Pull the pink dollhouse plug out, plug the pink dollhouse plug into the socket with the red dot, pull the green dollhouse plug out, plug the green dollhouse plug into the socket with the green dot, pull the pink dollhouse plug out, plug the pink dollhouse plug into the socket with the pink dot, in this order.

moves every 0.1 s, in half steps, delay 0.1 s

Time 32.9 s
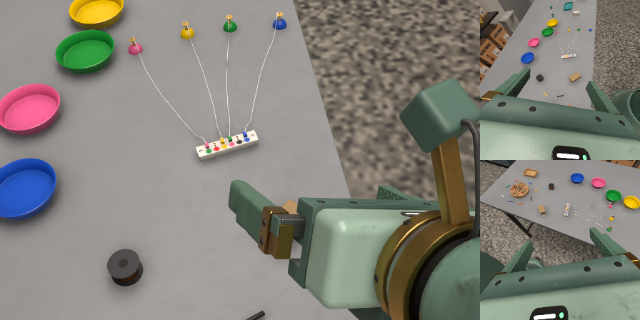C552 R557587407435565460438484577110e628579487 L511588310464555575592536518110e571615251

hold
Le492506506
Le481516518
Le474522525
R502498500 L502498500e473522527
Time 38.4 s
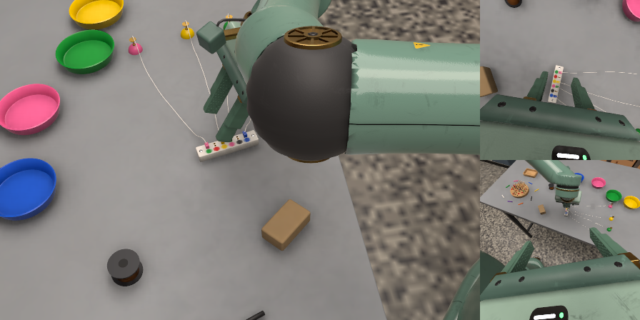C552 R557587407435565460438484577110e627579487 L487645380452586484468500595046e511573320

hold
L500498500500500500487
L494502499
L489506495500502500485e500496498
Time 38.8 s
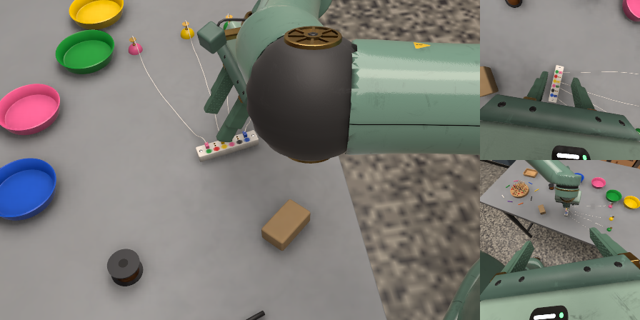C552 R557587407435565460438484577110e627579487 L487645380452586484468500595033e511573320

L483510494e500498498
L481514494
L483518494
L485518494500502500500
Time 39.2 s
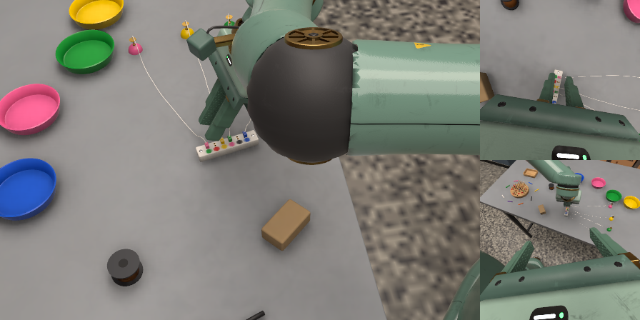C552 R557587407435565460438484577110e628579487 L483648378453587484468500595020e511574320

L490518498
L498518498
L500514500
L500510500
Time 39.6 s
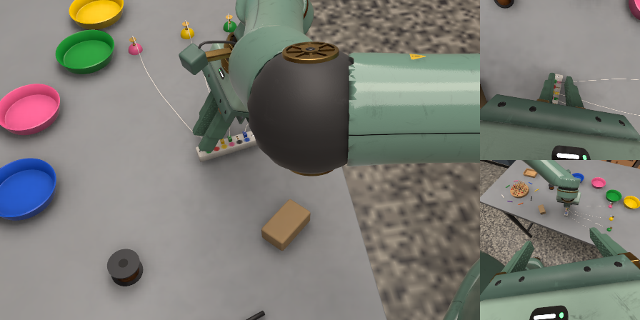C552 R557587407435565460438484577110e628579487 L481652378452587484469500595020e511577320

L500506500
hold
L502500498
L502500498
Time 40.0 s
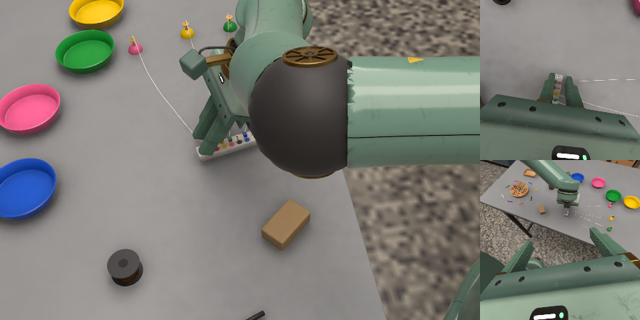C552 R557587407435565460438484577110e627579487 L481653378452587484469500595020e511577320

hold
hold
L500500500500500500480
hold
hold
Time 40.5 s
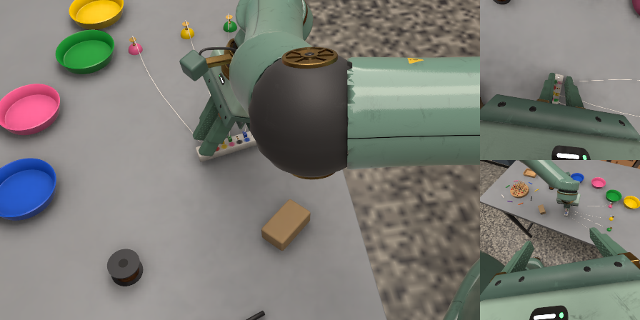C552 R557587407435565460438484577110e628579487 L481654378452587484469500595007e511577320

L502498498
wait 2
L502494498
L502492498
L502486498
L502484498
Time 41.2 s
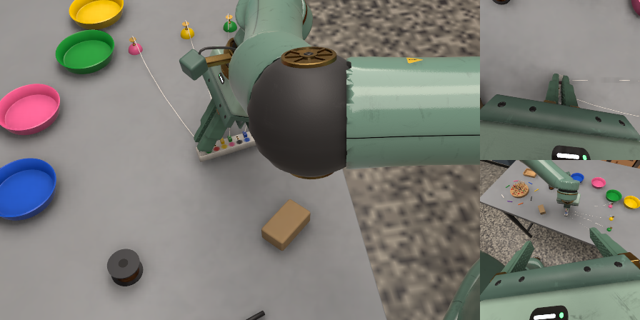C552 R557587407435565460438484577110e627579487 L481653378452587484469500595007e511577320

L506486501
L507490504
L509494504
L511500505
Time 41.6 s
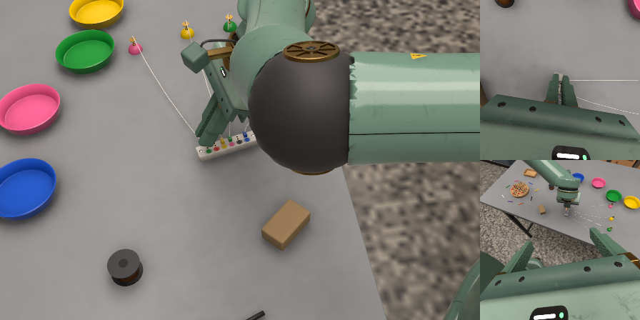C552 R557587407435565460438484577110e627579487 L482651379452587484469500595007e511576320

L510502502
L506504501
L502504500
hold
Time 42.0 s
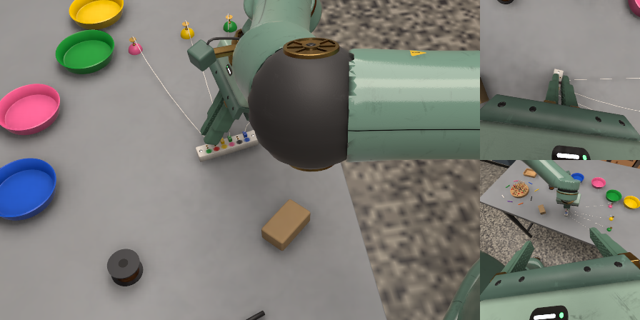C552 R557587407435565460438484577110e628579487 L484651379452587484469500595007e511576321

hold
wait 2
L502502498
L502504498
L500504500
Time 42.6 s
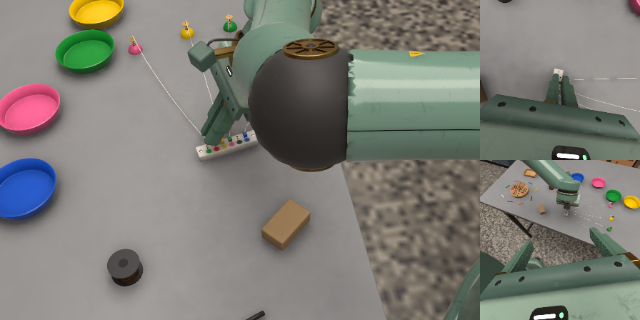C552 R557587407435565460438484577110e628579487 L484652379452586484469500595007e511576321

L500506500
L500508500
L500510498
R500500500 L500512498
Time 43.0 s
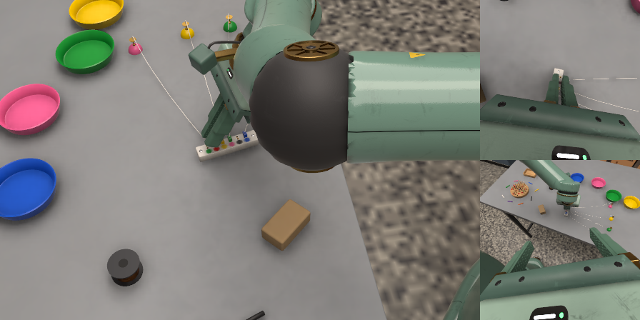C552 R557587407435565460438484577110e628579487 L484652379452586484469500595007e511577321

L500514498
hold
hold
hold
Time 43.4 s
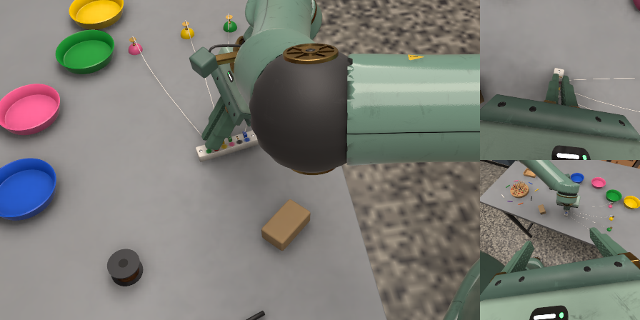C552 R557587407435565460438484577110e628579487 L484654379452586484469500595007e511578321

L502502500
L502500500500500500513
hold
hold
L500498500
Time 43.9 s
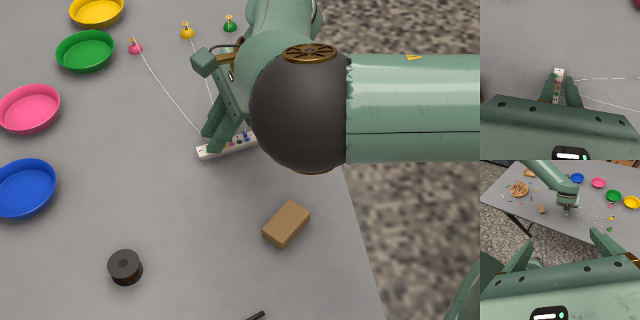C552 R557587407435565460438484577110e628579487 L484654379452586484469500595020e511578321

hold
L500492500
L504484499
L510482502
L518486504
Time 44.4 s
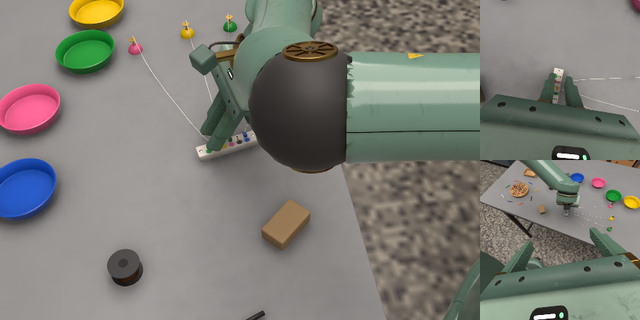C552 R557587407435565460438484577110e628579487 L484652379452586484469500595020e511576321

L521492507
L523498507
L518506504
L510512502
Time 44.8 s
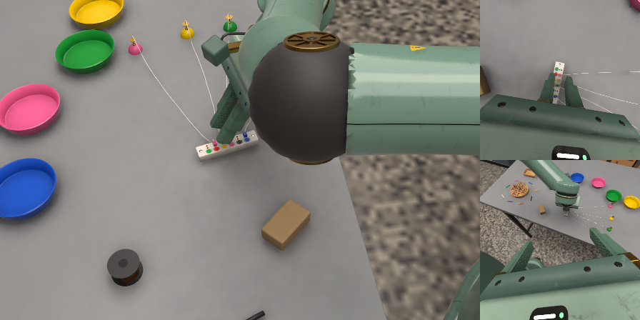C552 R557587407435565460438484577110e628579487 L488651381452586484469500595020e511576322

L504512501
L502510500
hold
L500502498
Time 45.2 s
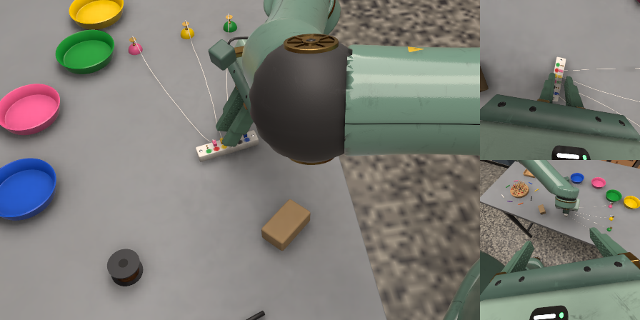C552 R557587407435565460438484577110e628579487 L489653381452586484469500595020e511577323

hold
hold
L500500500
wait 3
L502498498502500500480
